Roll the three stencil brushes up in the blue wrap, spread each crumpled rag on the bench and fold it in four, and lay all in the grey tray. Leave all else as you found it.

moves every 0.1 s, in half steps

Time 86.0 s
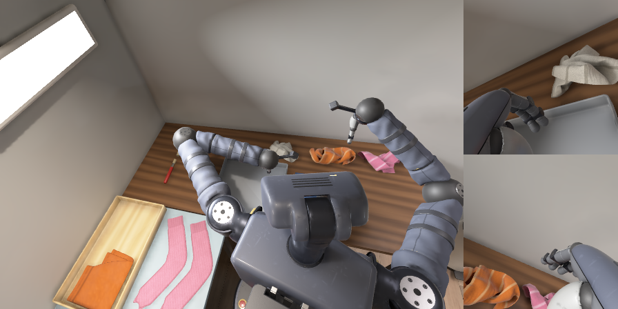C551 R594672406500600500546500589096t515488623i521606624m504606625r487607622l472604602e628661329 L508714401500600500514500401040t515481625i523425626m507426626r490459566l479461559e436649391

L417498537502476500500
L417500533500476502500m499498500
L415500529500476502500
L413498527500476500500m500499500
L413498523500472500500
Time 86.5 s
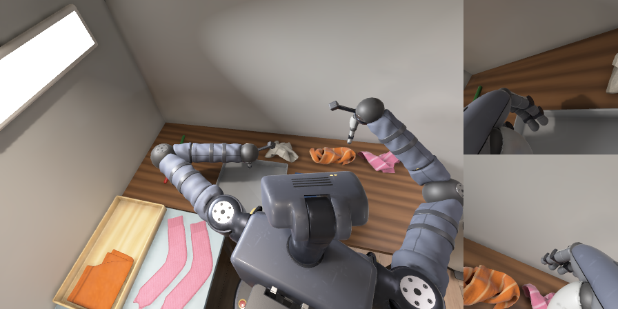C551 R594672406500600500546500589096t515488623i521606624m504606625r487607622l472604602e629661329 L485714409500600500536500407043t515482625i523424626m506424626r490459566l479461559e416653377

L411500519500470500500
L411502517500470502500
L411500517502470502500
L409500517502470502500
L409502515500470500500
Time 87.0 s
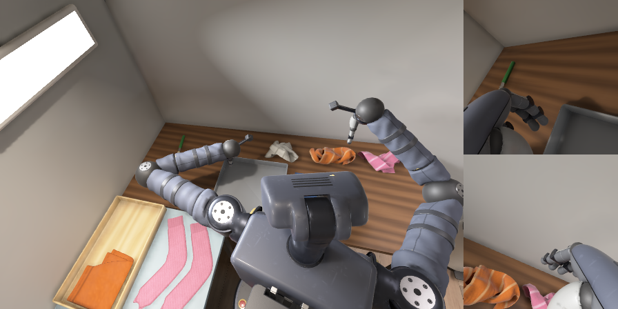C551 R594672406500600500546500589096t515488623i521606624m504606625r487607622l472604602e629661329 L461714414500600500560500420043t515482625i523424626m507424626r490459566l479461559e404657361

L409502513500470500500
L409502513500470500500e478518449
L411502513500470502500e480518455
L412502511500470502500e484516459
L412504511500470500500e487512464
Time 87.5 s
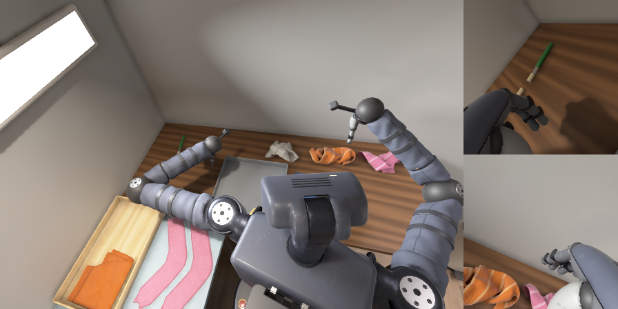C551 R593672406500600500546500589096t515488623i521606624m504606625r487607622l472604602e628661329 L437715417500600500580500440043t515482625i523424626m507424626r490459566l479461559e398661348

L412504511500470500500e487510465
L408504509500476500500e489510464
L402506506500480502500e488512458
L396510504502482502500
L394514502502484502500
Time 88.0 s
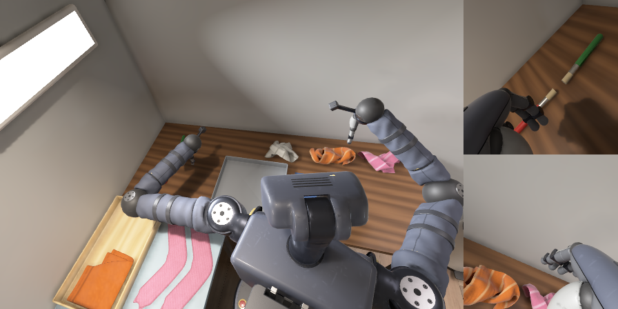C551 R593672406500600500546500589096t515488623i521606624m504606625r487607622l472604602e629661329 L411717418500600500590500457043t515482625i523424626m507424626r490459566l479461559e395664338

L396516500500484500500
L402516500500482500500
L414518499500482502500e498508488
L428520499502484502500
L446522500502486502500
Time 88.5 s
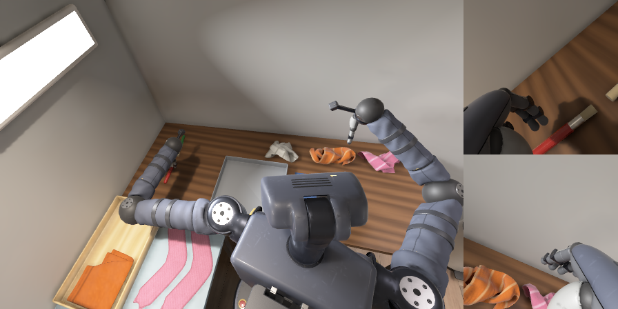C551 R593672406500600500546500589096t515488623i521606624m504606625r487607622l472604602e629661329 L388722418500600500596500472043t515482625i523424626m507424626r490459566l479461559e394665332

L462526499500486500500
L480532499
L490536500
L494532500
L496524500
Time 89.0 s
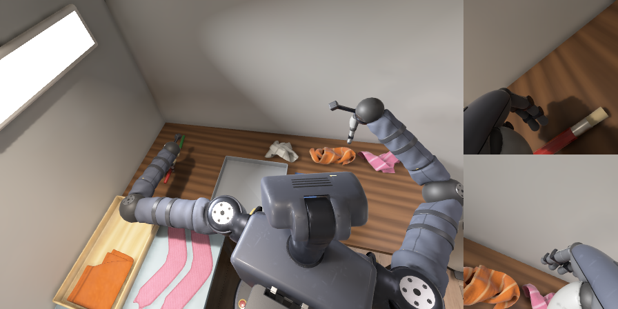C551 R593672406500600500546500589096t515488623i521606624m504606625r487607622l472604602e629661329 L383730418500600500597500476043t515482625i523424626m507424626r490459566l479461559e394665334

L500512500
hold
hold
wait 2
L500504500m500501500
L500508500t500498500i500501500
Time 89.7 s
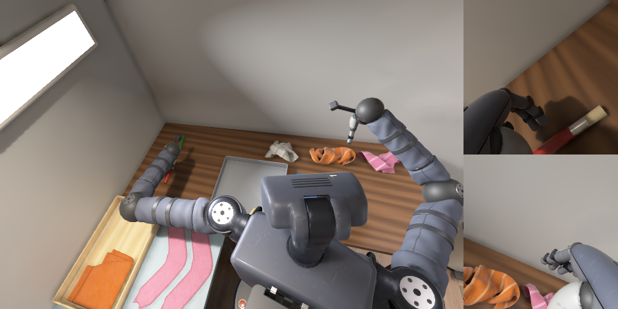C551 R593672406500600500546500589096t515488623i521606624m504606625r487607622l472604602e628661329 L383731418500600500597500476043t515482625i523424626m507424626r490459566l479461559e394665334

L500512500500498500500m500502500
L500514500m500501500
L500516500t501494499i500503499m500503499r500500499l500500499
L500516500t500498500i500503500m500502500l500501500
L498512500t500495499i500502500m500502500
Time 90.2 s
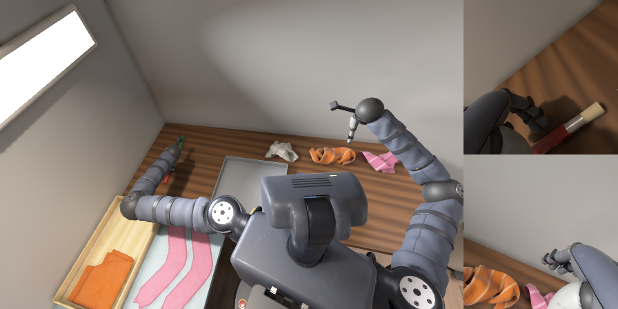C551 R593672406500600500546500589096t515488623i521606624m504606625r487607622l472604602e628661329 L383735418500600500597500477035t515478624i523427625m507427625r490459566l479461559e394664335

L500508500t500501500l500500501
L500504500
hold
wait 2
Lt500495500i500505500m500505500
hold
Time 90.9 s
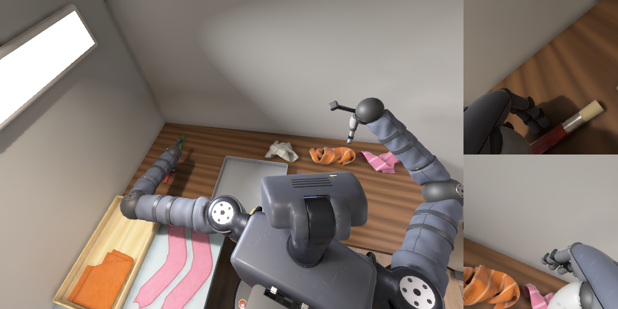C551 R593672406500600500546500589096t515488623i521606624m504606625r487607622l472604602e628661329 L383736418500600500597500477034t515477624i523429625m506429625r490459566l479461560e394664336

Li500505500m500505500
Lt500496500i500505500m500505500
Lt500496500i500505500m500505500
Lt500496500i500505500m500505500
Lt500496500i500505500m500505500
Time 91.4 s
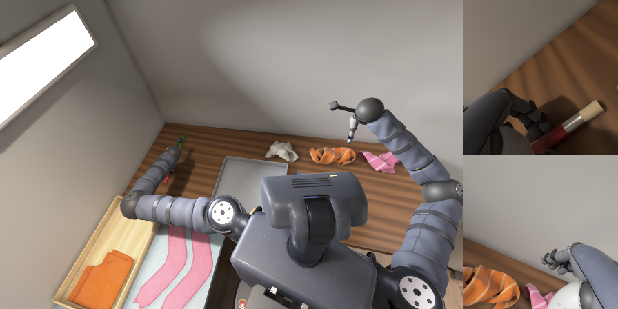C551 R593672406500600500546500589096t515488623i521606624m504606625r487607622l472604602e628661329 L383736418500600500597500477018t515470624i523437625m506437625r490459566l479461560e394664336

Lt500496500i500505500m500505500
Lt500496500i500505500m500505500
Lt500497499i500502499m500502499
Lt500491497i499504498m499504498r500500499l500500498
Lt501484494i499507497m499506496r500500497l501500497
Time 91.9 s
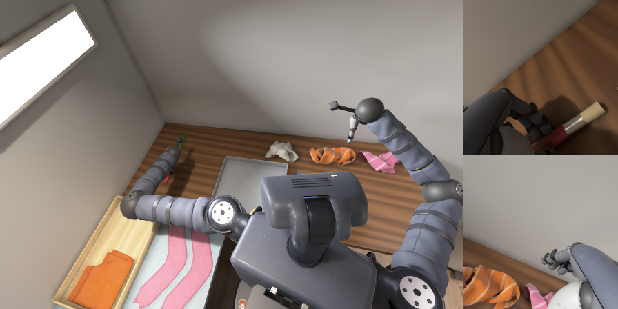C551 R593672406500600500546500589096t515488623i521606624m504606625r487607622l472604602e628661329 L383736418500600500597500477013t515469624i524441625m506441625r490459565l478461560e394664336

Lt501482494i499508497m499507496
Lm500508496r500500497l501499497
Li498509497r500500497
Lt502484495m500508497l500500498
Lr500500497l500500498
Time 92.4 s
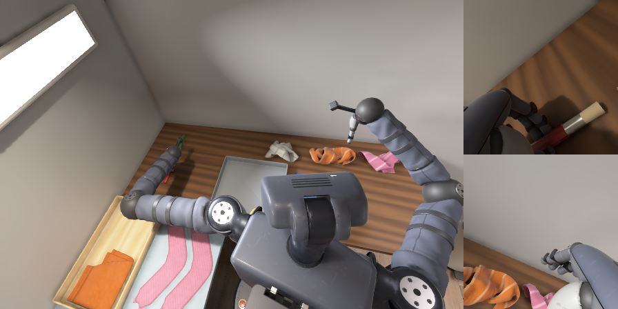C551 R593672406500600500546500589096t515488623i521606624m504606625r487607622l472604602e628661329 L383736418500600500597500477011t515467624i523441625m507441625r490460561l479460555e394664336

L502494500
L502482500r500499497l500499498e500510496
L504466500
L510454500r500499498l500499498
L516452501
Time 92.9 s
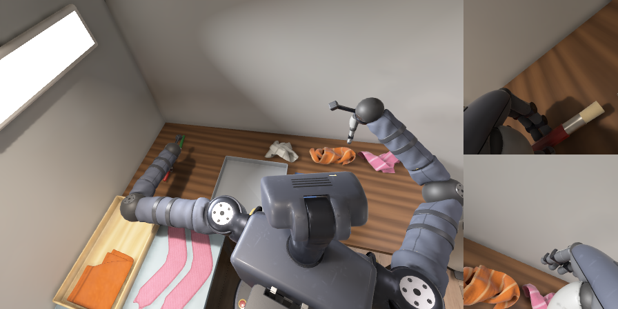C551 R593672406500600500546500589096t515488623i521606624m504606625r487607622l472604602e628661329 L384730418500600500597500477011t515467624i523441625m507441625r490459557l478459552e394665334

L522456501500504500500
L532462503500508502500r499499499l500499499
L550466504500514500500
L570468507500518500500
L586470507500520500500
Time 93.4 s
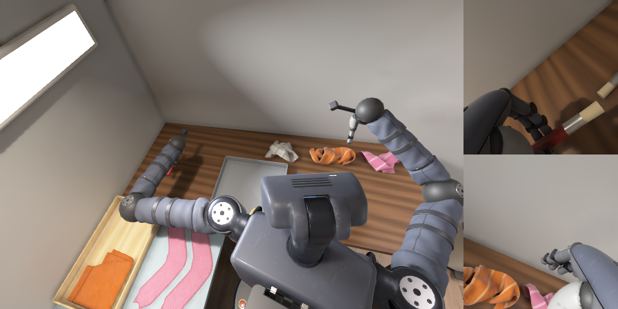C551 R593672406500600500546500589096t515488623i521606624m504606625r487607622l472604602e629661329 L395720419500600500595500468011t515467624i523441625m507441625r490458556l478458551e394664334

L598474508500520500500e505500524
L606478506500518500500
L608480502500518500500
L608484498498518500500
L602488492498520498500
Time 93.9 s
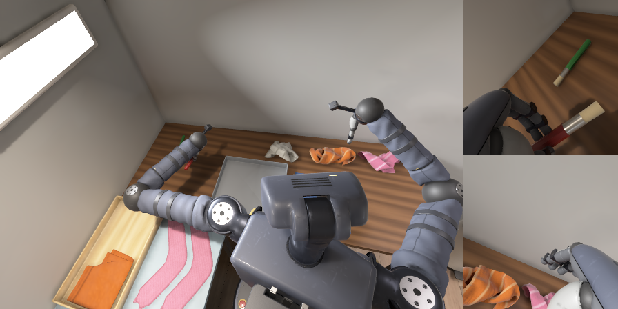C551 R593672406500600500546500589096t515488623i521606624m504606625r487607622l472604602e628661329 L420715421499600500589501454011t515467624i523441625m507441625r490458556l478458551e396662344

L597492488500524498500
L591496485500528498500
L589498485500530500500
L591496483500532500500
L591496483500532498500
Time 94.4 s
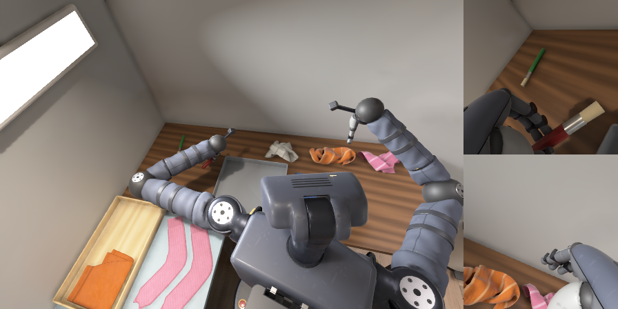C551 R593672406500600500546500589096t515488623i521606624m504606625r487607622l472604602e628661329 L447713417499600501573501431011t515467624i523441625m507441625r490458556l478458551e400659353

L591498481498532498500
L591498481498530500500
L591498481500530500500
L591498479500530500500
Re502500500 L591498479500532498500e542480556
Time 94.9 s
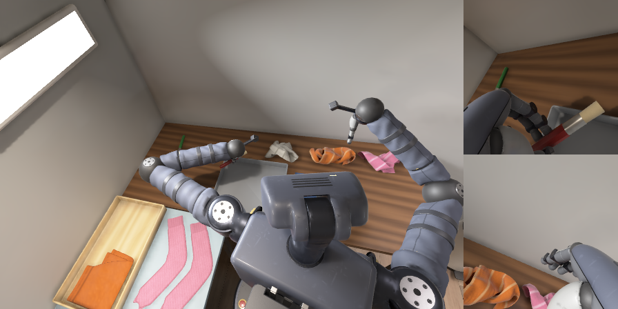C551 R593672406500600500546500589096t515488623i521606624m504606625r487607622l472604602e628661329 L472713412499600500551501414011t515467624i523441625m507441625r490458556l478458551e408656367

L591498479500532498500e550478556
L589498479500530500500e554478558
L589500475500528500500e562480558
L589500473500526498500
L589500471500524498500
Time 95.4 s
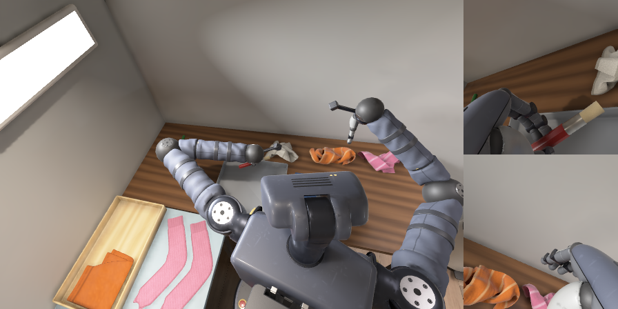C551 R594672406500600500546500589096t515488623i521606624m504606625r487607622l472604602e628661329 L496712406500600501526501403011t515467624i523441625m507441625r490458556l478458551e423650383

L589502467498524500500
L587504465498524500500
L587504463500524500500e586488543
L586504461500524500500e591488537
L584504461500524498500e589492529
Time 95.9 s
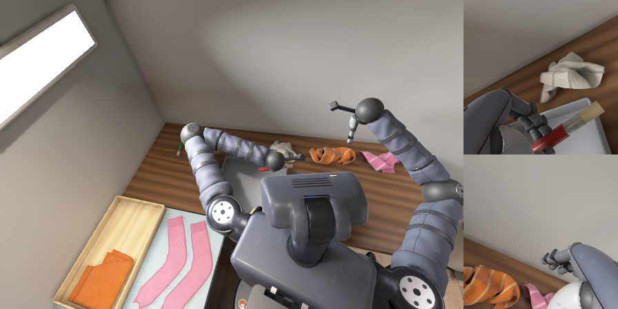C551 R593672406500600500546500589096t515488623i521606624m504606625r487607622l472604602e628661329 L519713397499600500504500400011t515467624i523441625m507441625r490458556l478458551e445647396

L582506461500524498500
L580508461500522500500
L578508461500518500500
L574512461500514498500e588506509
L572516461500510498500e588508505
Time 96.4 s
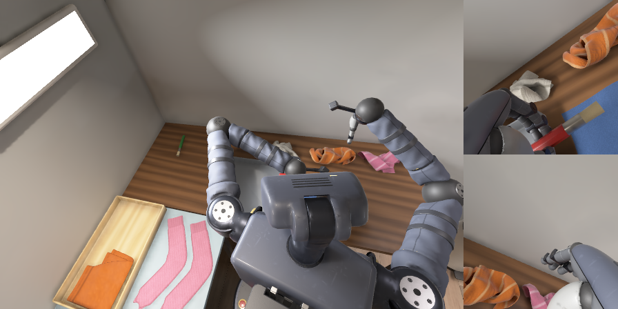C551 R594672406500600500546500589096t515488623i521606624m504606625r487607622l472604602e628661329 L541716387500600500486500401011t515467624i523441625m507441625r490458556l478458551e469648401

L570522461500508500500e592514499
L568528459500506500500e588518497
L566532458500506498500
L564534456500508498500
L556532460500506500500
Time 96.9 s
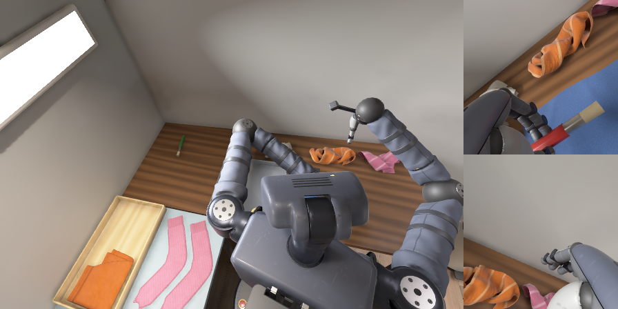C551 R594672406500600500546500589096t515488623i521606624m504606625r487607622l472604602e628661329 L559724376500600500479500402011t515467624i523441625m507441625r490458556l478458551e492654399

L543526470500504500500
L525516481500504500500
L508506492
L500502498
hold
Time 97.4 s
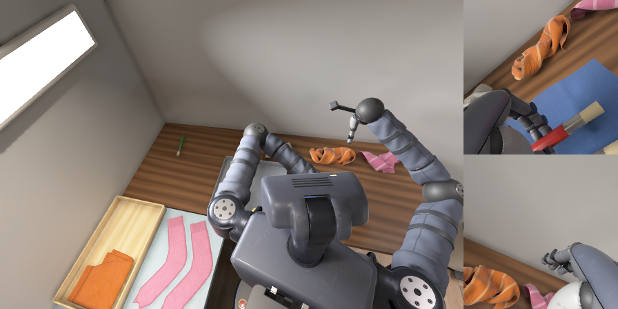C551 R593672406500600500546500589096t515488623i521606624m504606625r487607622l472604602e628661329 L565727372500600501476500403011t515467624i523441625m507441625r490458556l478458551e500658397

L500500500
L500500500
L500504500
L500512502
L502516502e500500502
L502518502500502500500
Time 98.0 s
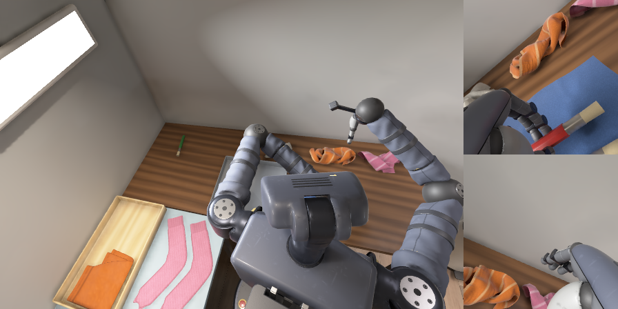C551 R593672406500600500546500589096t515488623i521606624m504606625r487607622l472604602e628661329 L565730372500600500476500403011t515467624i523441625m507441625r490458556l478458551e500658397

L502518500
L500520500500502500500
L500520502
L500518502
L500514502
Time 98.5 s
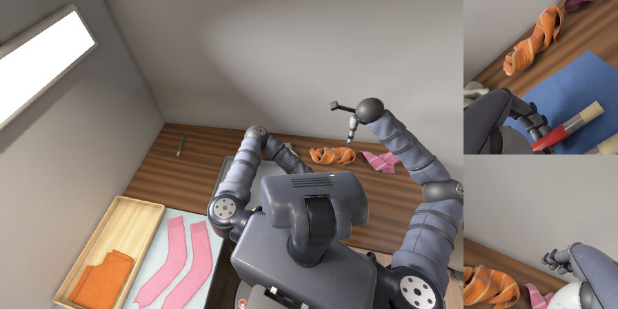C551 R594672406500600500546500589096t515488623i521606624m504606625r487607622l472604602e628661329 L565735372500600500475500403011t515467624i523441625m507441625r490458556l478458551e501661397

L500508500500502498500
L500504500
L500500500500500500500
hold
hold
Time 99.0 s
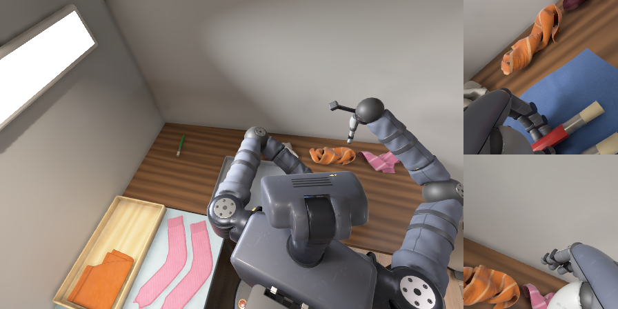C551 R594672406500600500546500589096t515488623i521606624m504606625r487607622l472604602e629661329 L565736373500600500474500403011t515467624i523441625m507441625r490458556l478458551e501662397

Lt501492498i500504499m500504498
Lt499500500i500501500m500501500
Lt500501500i500499500m500498500
Lt500502500i499497500m500497500
Lt500503500i500496500m500496500
